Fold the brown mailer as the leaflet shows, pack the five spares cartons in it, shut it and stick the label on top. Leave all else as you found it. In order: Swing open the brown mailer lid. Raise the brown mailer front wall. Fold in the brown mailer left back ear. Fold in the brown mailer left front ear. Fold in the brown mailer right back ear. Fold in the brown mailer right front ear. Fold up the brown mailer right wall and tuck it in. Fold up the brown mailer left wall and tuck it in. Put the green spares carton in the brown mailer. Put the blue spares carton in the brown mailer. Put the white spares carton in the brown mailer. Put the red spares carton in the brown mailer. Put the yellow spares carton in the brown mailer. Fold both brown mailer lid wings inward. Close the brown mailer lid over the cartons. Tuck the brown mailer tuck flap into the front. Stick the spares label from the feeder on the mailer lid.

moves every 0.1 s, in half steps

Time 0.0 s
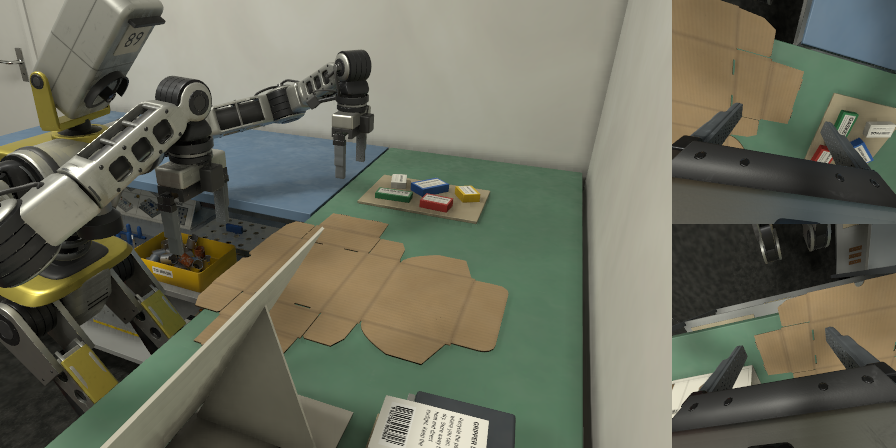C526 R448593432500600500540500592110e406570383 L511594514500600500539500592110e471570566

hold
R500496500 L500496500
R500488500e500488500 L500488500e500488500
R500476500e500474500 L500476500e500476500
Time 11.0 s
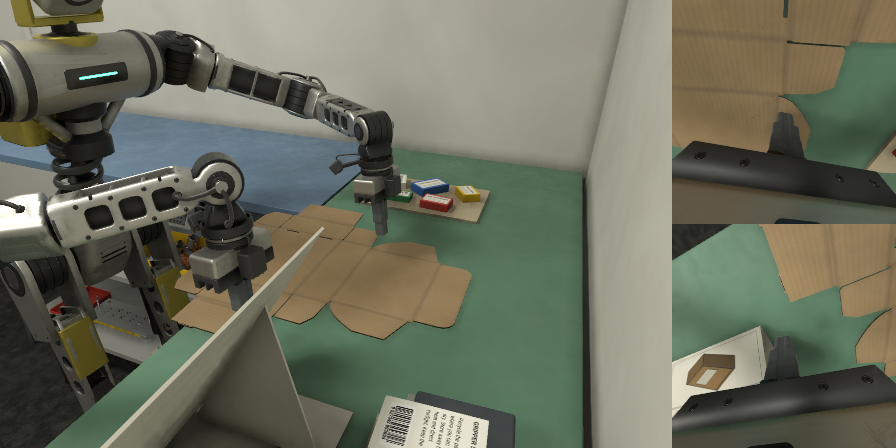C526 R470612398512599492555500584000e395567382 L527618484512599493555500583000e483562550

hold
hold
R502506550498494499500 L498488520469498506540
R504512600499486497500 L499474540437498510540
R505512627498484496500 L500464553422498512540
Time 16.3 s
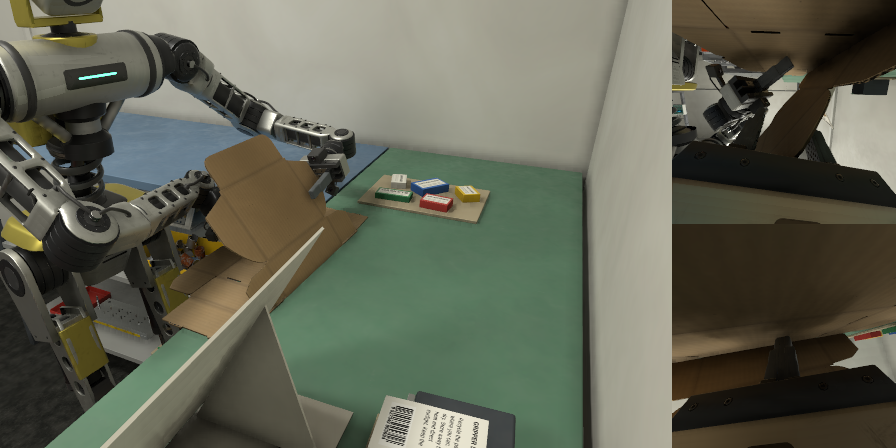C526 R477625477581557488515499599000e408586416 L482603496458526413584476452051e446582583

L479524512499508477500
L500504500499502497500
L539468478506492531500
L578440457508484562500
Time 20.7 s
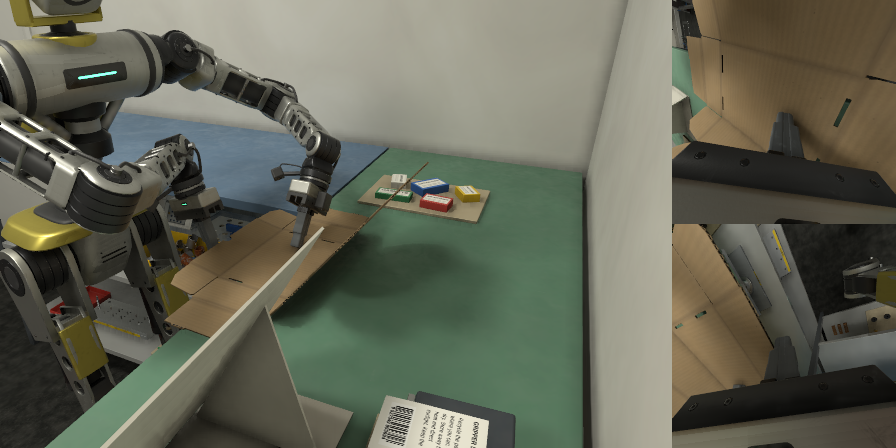C526 R440627481531594484426535557000e419571418 L482626483474581448537558572000e466571576

R536446483
R545450480
R549458478e510464485
R553468476
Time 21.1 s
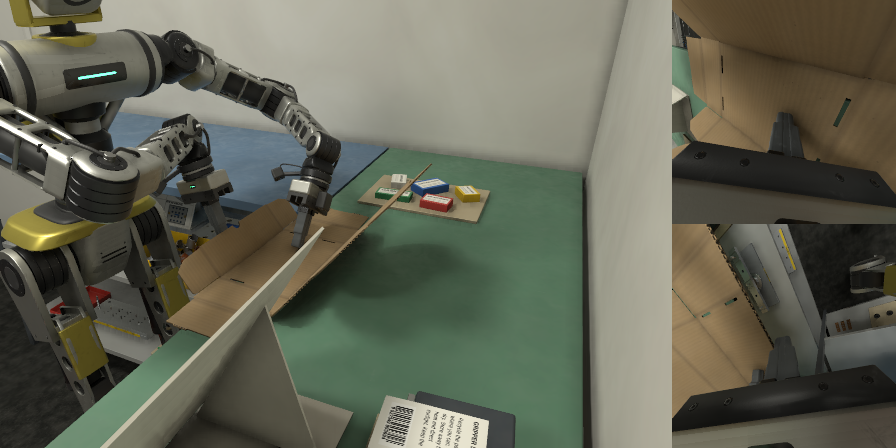C526 R447617478531594484426535557000e421564415 L482626483475581448537558572000e466571576

R553480476
R551490475
R550500476
R550506476
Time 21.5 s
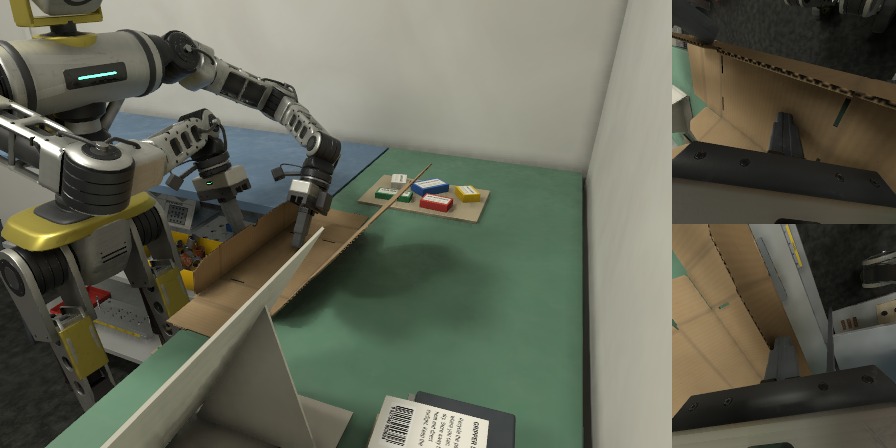C526 R457614473531594484426535557000e421561412 L482626483475581448537558572000e466571576

R544512479
R536514483
R522512489
hold
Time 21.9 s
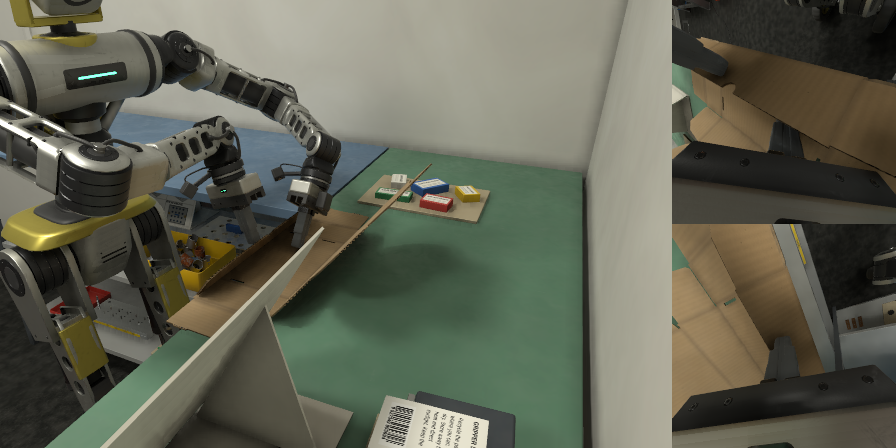C526 R463616470531594484426535557000e421561411 L482626483475581448537558572000e466571576

R499496502
R483484510
R469482517
R462490520
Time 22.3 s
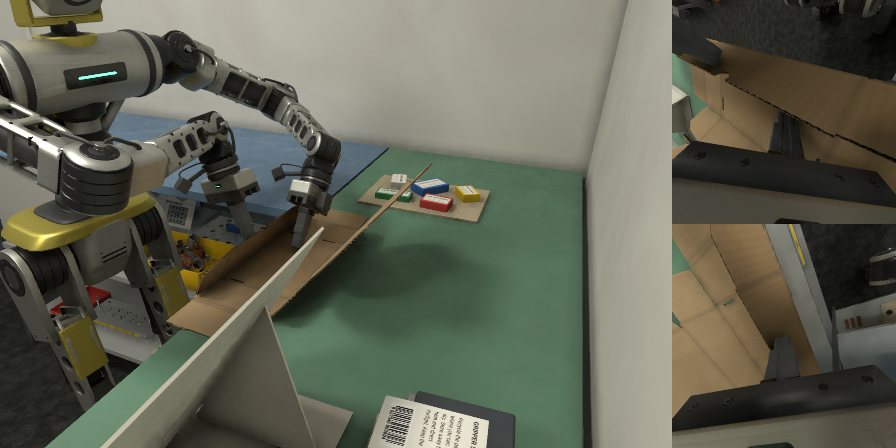C526 R459614472532593484426535557000e421561412 L482626482475581448537558572000e466571576

R458476508505502496500
R457446488513504495500
R471442475528522495500 L504492515
R491470477542548500500 L518454534502500501500
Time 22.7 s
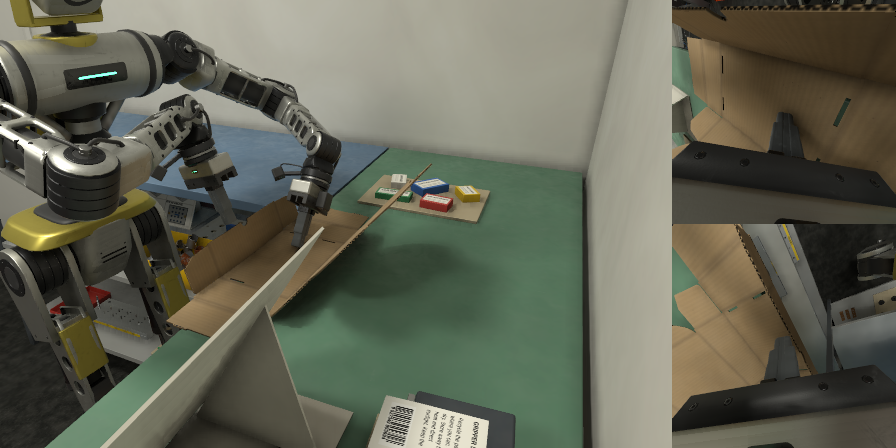C526 R451605470534593491431531566000e418561405 L482625483474582448537558573000e466570576

R509494480548564504500e456538455 L545436558498500499500
R518500478551568506500 L568448578494500498500
R522504479551568506500 L583468587492498497500
R525504478551570506500 L591478587493498495500
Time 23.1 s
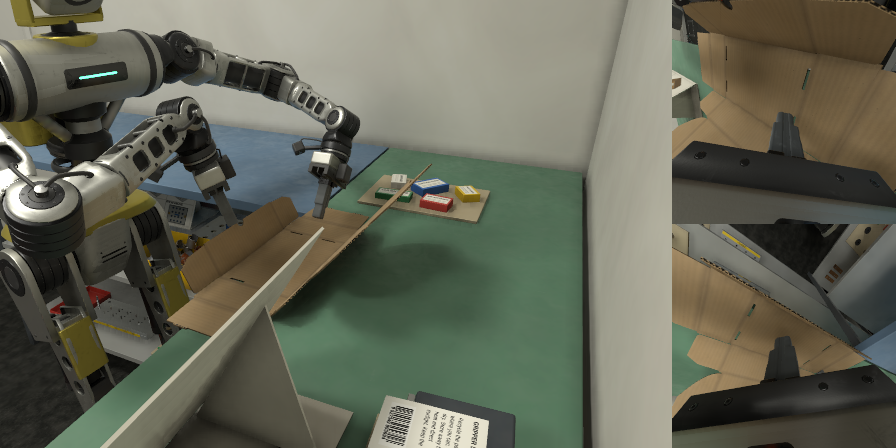C526 R454604466531594511471498596000e408570396 L495615499476580445537560571000e464558584

R525504478551570504500 L601490575496498492500
R526504477551568504500 L613506558500496490500
R526510479549562507500 L590512535501496491500
R530518482545552509500 L541510514
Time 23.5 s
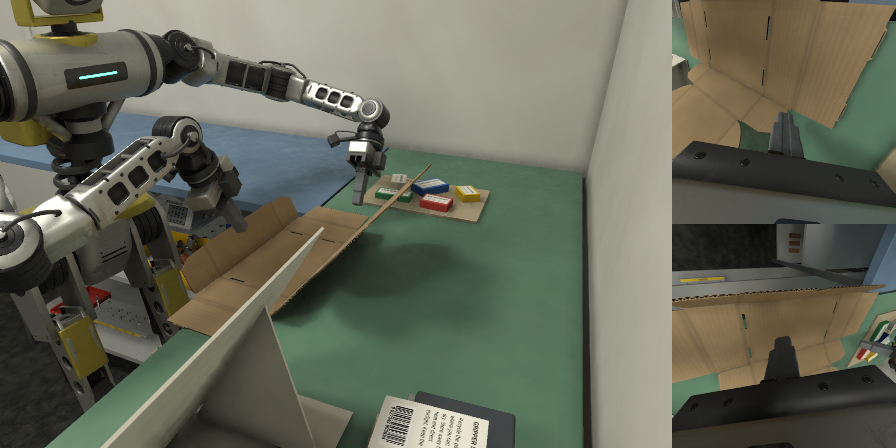C526 R460606461537588529521462590000e396581393 L516614511482580443539559570000e466560581

R534538489540532513500 L509504501502500497500
R538560497532508517500
R538572502525494517500
R531570504520492514500
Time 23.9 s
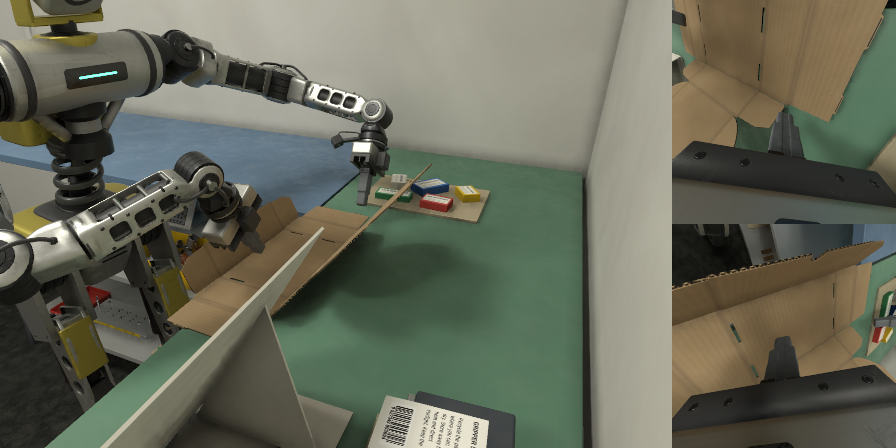C526 R467617460531584546537445575000e392587396 L517615512483581444540558571000e466561581

R521560505513494509500
R509552501
R503536499
R498520499
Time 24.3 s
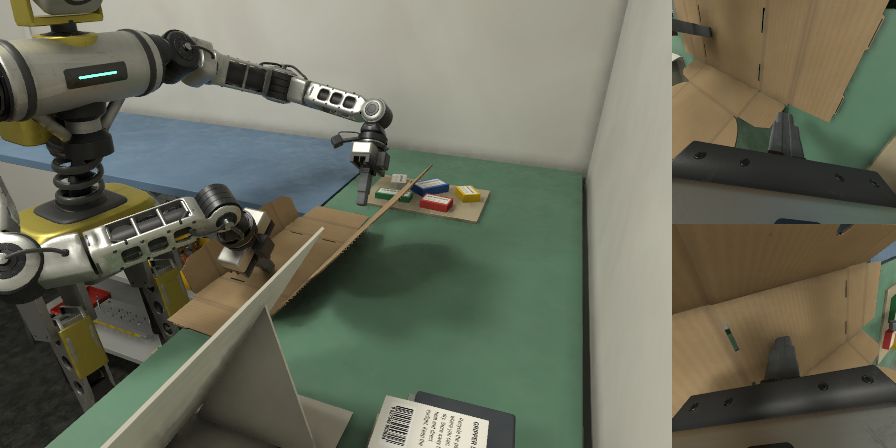C526 R470626461526581552537442573000e392589399 L517615512483581444540558571000e466561581

hold
hold
hold
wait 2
L504502501
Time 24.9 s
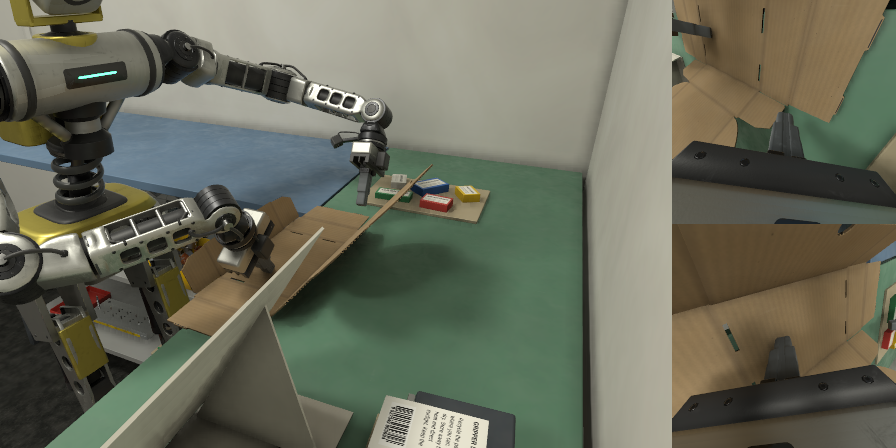C526 R470626461527581552536441572000e392589399 L517615512483581444540558571000e466561581

hold
hold
L506506495
L537530472491498499500e517530465
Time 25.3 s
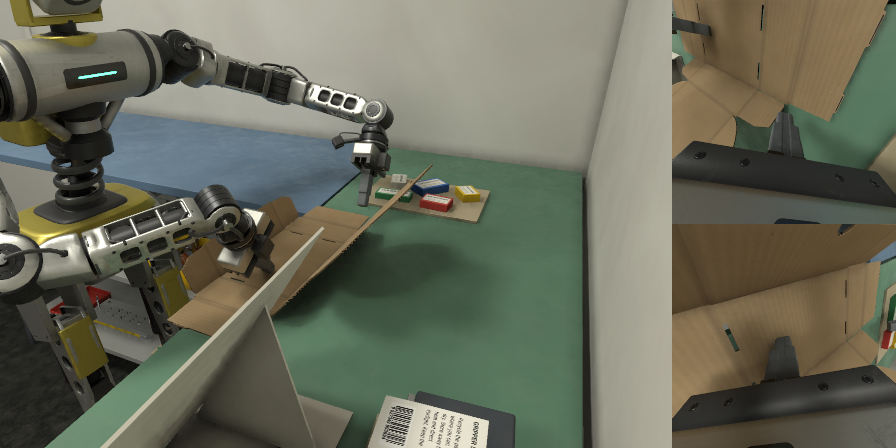C526 R470626461527581552536441572000e392589399 L519616511483581443540558571000e467561580

Re501498498 L559554446480496498500
L534550426467498509500
L491528428460500519500
L462504459472500512500
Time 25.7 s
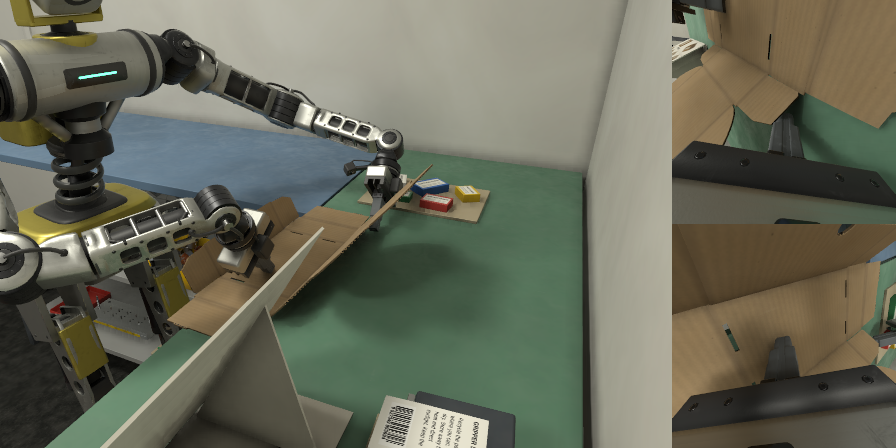C526 R470626461527581552536441572000e392589398 L523624498479566428535574557000e471573567

L452490496492500502500
L444480507506496487500
L442472504513490475500
L439466487520488468500
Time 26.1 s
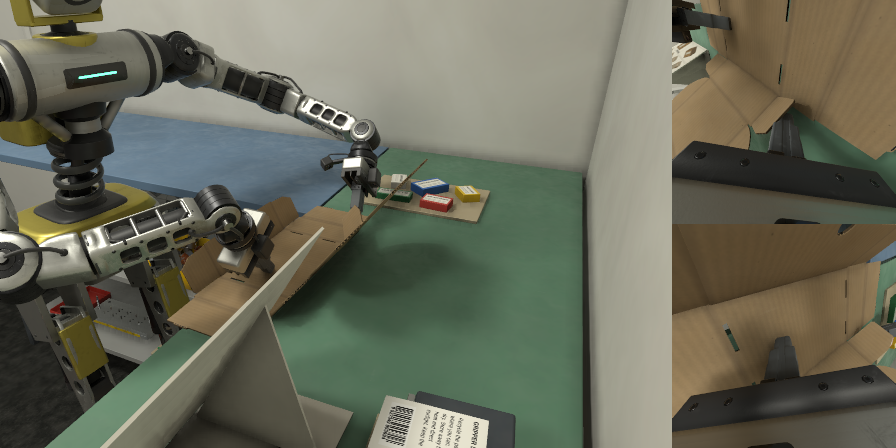C526 R470626461527581552536441572000e392589398 L512618499491569428540568561000e463567581

L438468467524488468500
L447480454523488470500
L463492448520490468500
L475504444520490468500
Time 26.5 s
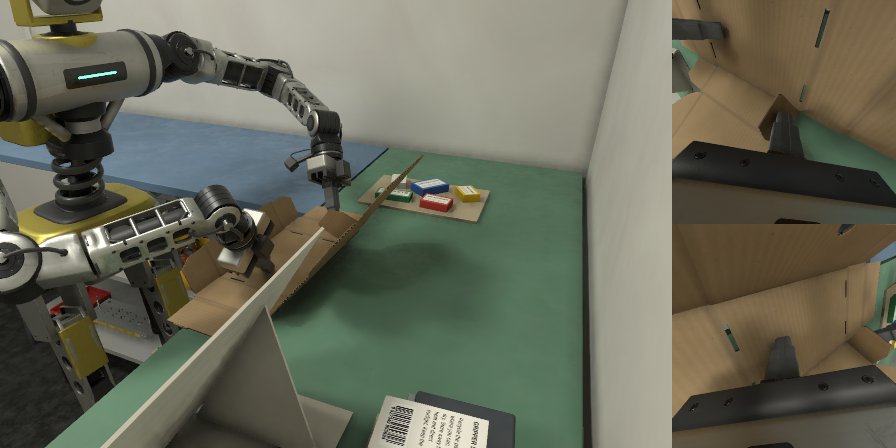C526 R470626461527581552536441572000e392589398 L501615489514580441549546574000e463558586

L492516438524488468500e523568445
L509526438529486472500
L524530448529488476500
L527528465526490484500
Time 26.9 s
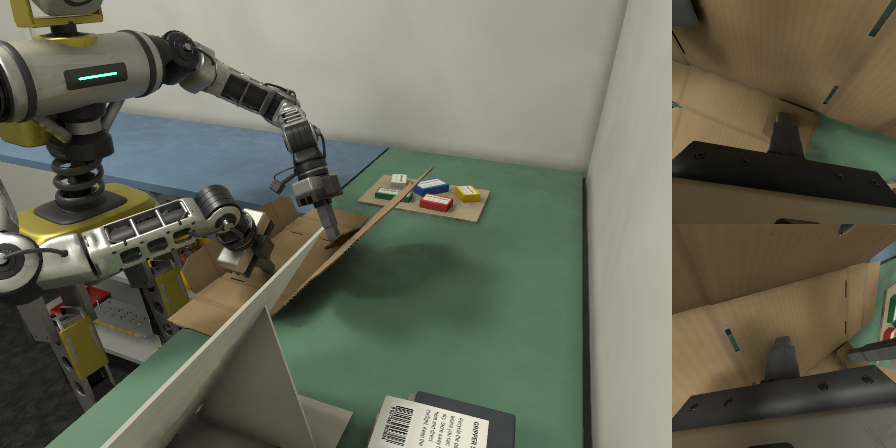C526 R470626461527581552536441572000e392589398 L503620477534585460548521585000e468574571

L517518483516494491500
L503502502500500500500
L484480533479508512500
L477468555467512523500e477410601
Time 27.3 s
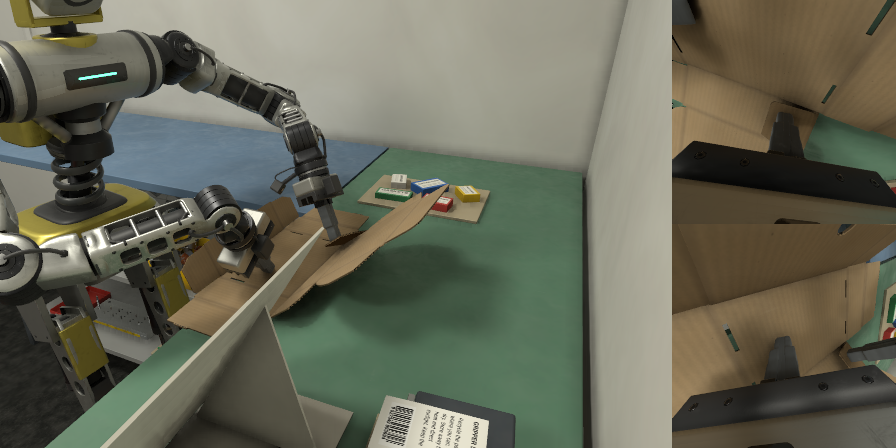C526 R470626461527581552536441572000e392589398 L502618480530584455549527583000e467573571

L488472560467514531500
L503482556473512532500
L519490554476512532500
L534500553478512531500
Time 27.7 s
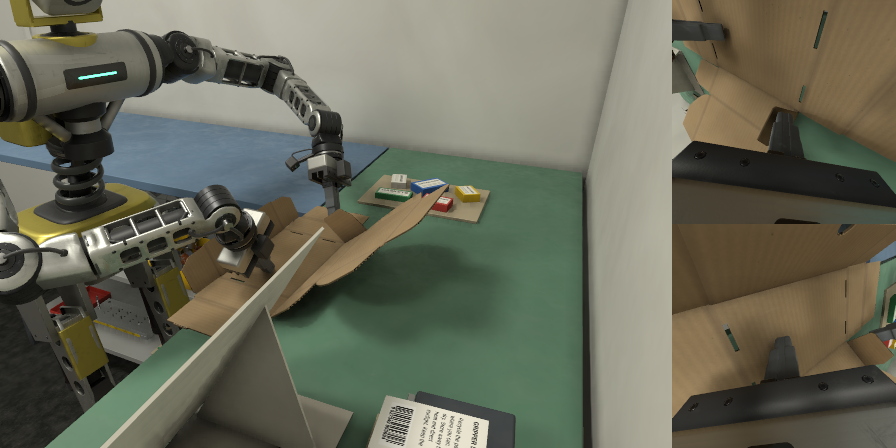C526 R470626461527581552536441572000e392589398 L503615492507578437547553571000e463556586

L539510553480510530500
L502512572496512531500
L459512595512512532500
L430510605517512529500
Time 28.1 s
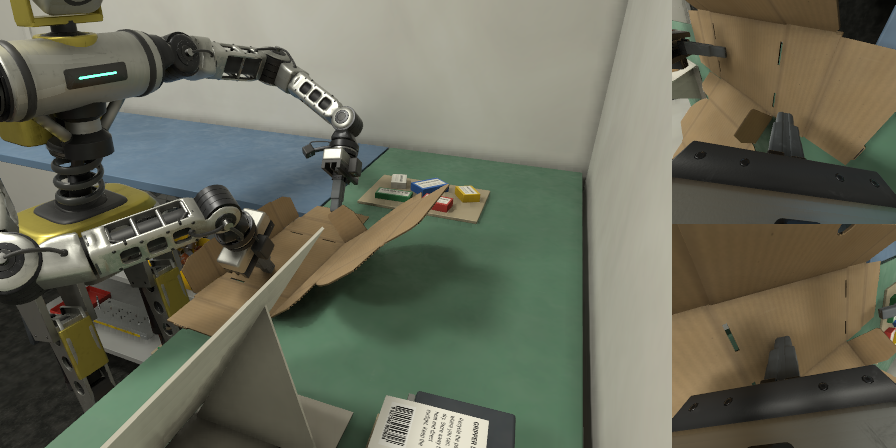C526 R470626461527581552536441572000e392589398 L503617506488576436540563567000e461550589

L417512599513510524500
L411514590505508518500
L408516577497504515500
L407524543492502512500
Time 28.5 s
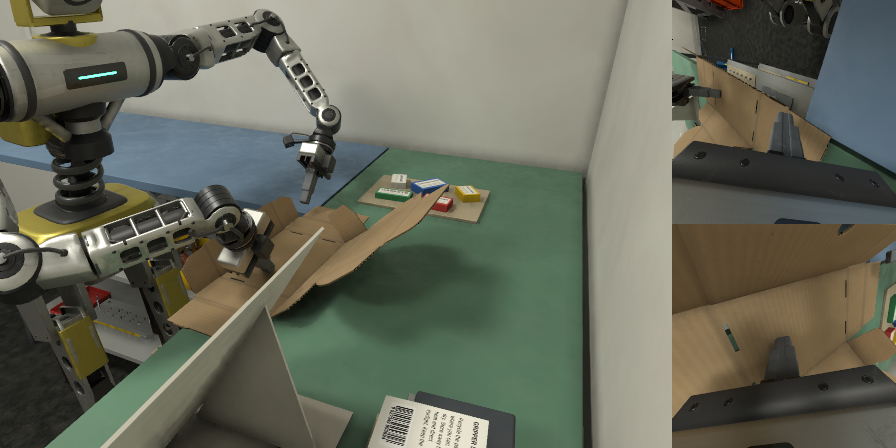C526 R470626461527581552536441572000e392589398 L482620527473575440534566567000e458529593

L410532504493502510500
L433528463501504506500
L464516439507502500500
L509498452512500496500
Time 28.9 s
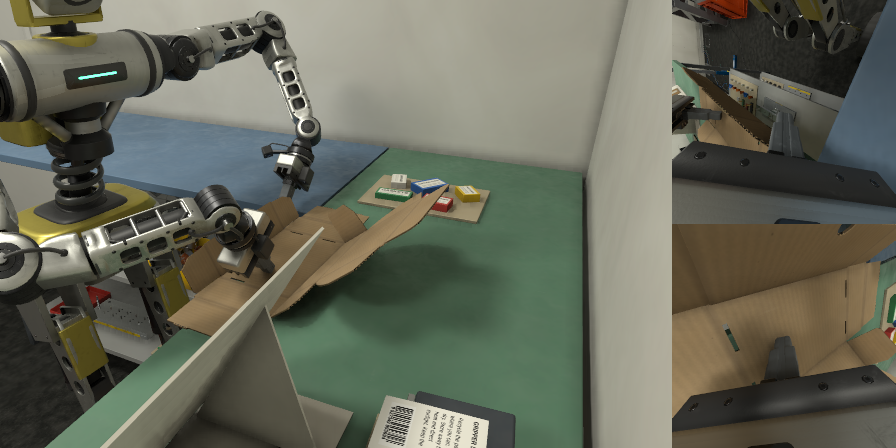C526 R470626461527581552536441572000e392589398 L470625519471575441533566567000e458530593

L544482479515500493500
L560472480515500493500
L557468464515500493500
L541472444515500493500
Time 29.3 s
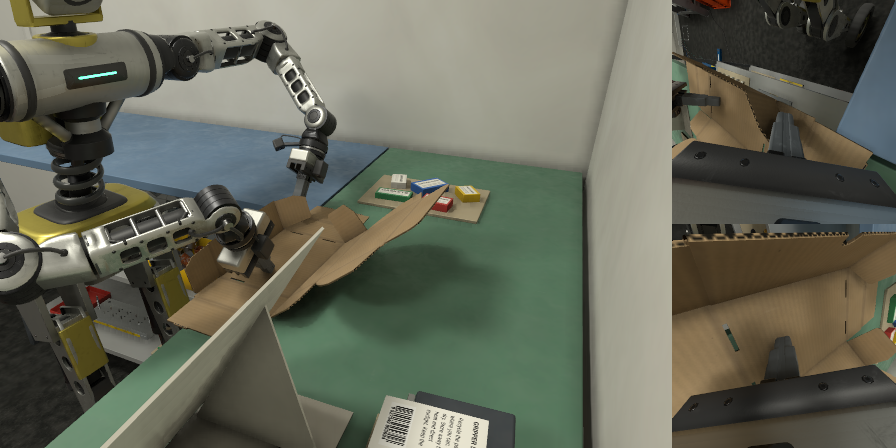C526 R470626461527581552536441572000e392589398 L481619513475583450537556574000e459536592

L523476428517500493500
L501486425519502496500e519616465
L482496431523502501500
L464508443525502505500
